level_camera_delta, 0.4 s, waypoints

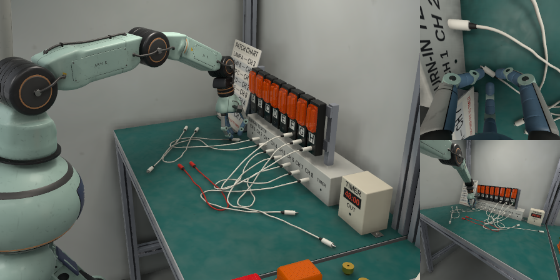R 75 648 1556, 18 98 -2, -98 18 10, 24, tips 0 -20 146, 17 10 147, -17 10 147. Base. Camera 681, -1 40 92, 100 2 0

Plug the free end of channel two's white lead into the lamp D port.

R500512497500501500501t500500501i500500500m500500500 B500500500
